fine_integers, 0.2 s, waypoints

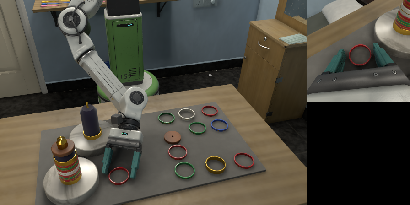R 919 -146 27, 77 -34 -53, -40 -92 0, 73. Base. Camera 1478 -161 669, -79 17 -58, 21 98 -1
91908,-14647,2692,25344,-5289,13982,7328,0,0,0

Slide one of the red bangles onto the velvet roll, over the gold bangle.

91912,-14635,2698,25339,-5299,13992,5428,5,1,0
